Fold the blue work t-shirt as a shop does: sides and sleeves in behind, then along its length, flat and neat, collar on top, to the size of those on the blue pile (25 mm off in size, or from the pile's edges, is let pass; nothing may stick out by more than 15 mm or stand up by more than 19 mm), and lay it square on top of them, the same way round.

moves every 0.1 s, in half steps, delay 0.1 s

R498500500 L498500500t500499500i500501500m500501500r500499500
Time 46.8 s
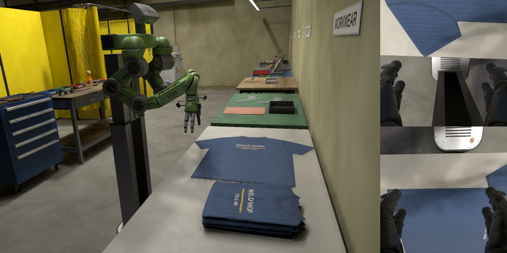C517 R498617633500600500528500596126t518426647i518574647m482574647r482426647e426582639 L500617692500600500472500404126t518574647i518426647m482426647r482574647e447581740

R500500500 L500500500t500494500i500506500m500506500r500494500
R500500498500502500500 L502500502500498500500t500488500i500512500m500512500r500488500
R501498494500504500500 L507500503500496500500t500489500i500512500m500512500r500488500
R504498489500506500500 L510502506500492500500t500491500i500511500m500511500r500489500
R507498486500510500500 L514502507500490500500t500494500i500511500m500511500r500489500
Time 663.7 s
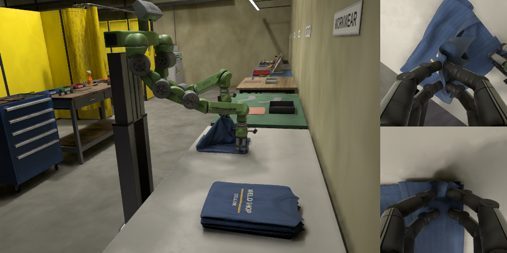C517 R570663652500600500471500404006t519487643i518509642m482509642r482491642e496580643 L550619698499600500546500411000t517507648i518490648m482493648r482510648e481580722

R498502498t500516492i500479488m500476487r500524487
Rt500516493i500479489
R496502499
Ri500478488
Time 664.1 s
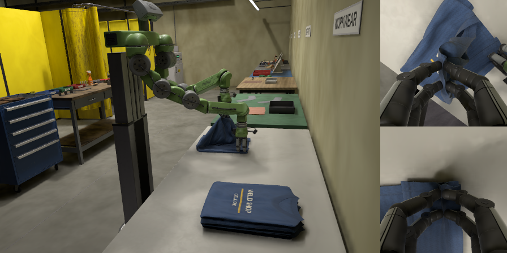C517 R570663652500600500471500404000t519491643i518505642m482507642r482492642e496580643 L550619698499600500546500411000t517507648i518490648m482493648r482510648e481580722

Rt500517491i500477487m500475486r500525486
R496504499
R496506499
hold
R496504499
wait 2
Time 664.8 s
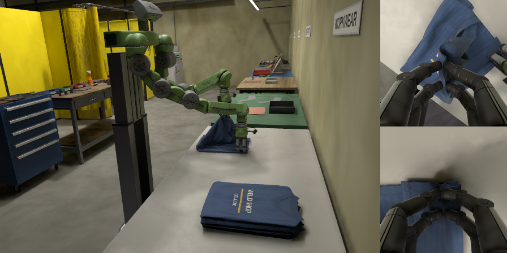C517 R570663653500600501471501404000t519491643i518505642m482507643r482492643e496580643 L550619698500600500546500411000t517507648i518490648m482493648r482510648e481580722

hold
hold
R496506499
hold
R496504499
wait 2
R496500499 L498494500
R496488499e502488500 L498480500e500484500
R496470499e504468499 L498464498e500466500
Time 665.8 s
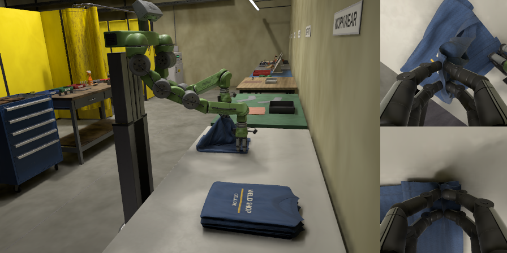C517 R570663653500600501471501404000t519491643i518505642m482507643r482492643e496580643 L550619698499600500546500411000t517507648i518490648m482493648r482510648e481580722

R498450498r500526486e504452499 L498450498e502452500
R496442499e502448500 L496444499e502446500
R496442499e502450500 L496444501e502448500
R496448499t500518491i500477487m500474485r500526485e504450501 L496450501e502452500
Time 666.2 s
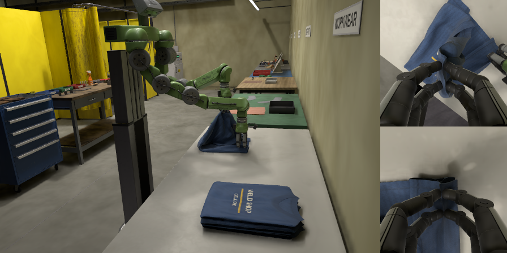C517 R570654652500600500471500404000t519491643i518505642m482507643r482492643e495572643 L550609698500600500546500411000t517507648i518490648m482493648r482510648e481570722

R498462498e508450500 L498462500e502462500
R498480500e508466500 L498480498e502478500
Ri500476486
hold
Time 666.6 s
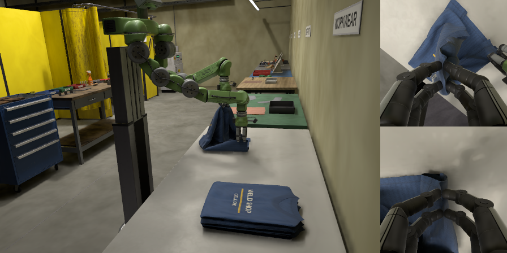C517 R570646652500600500471500404000t519491644i518506642m482507643r482492643e496563643 L550601698500600500546500411000t517507648i518490648m482493648r482510648e481562722

Rm500473485
hold
R496496499
Rm500473484r500527484
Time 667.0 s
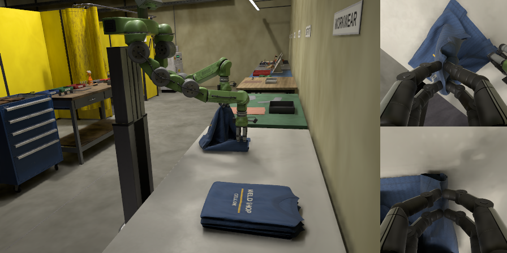C517 R570646652500600500471500404000t519491644i518506642m482507644r482492643e496563643 L550602698499600500546500411000t517507648i518490648m482493648r482510648e481562722

Ri500475486
hold
Rt500519490
hold
Ri500475485
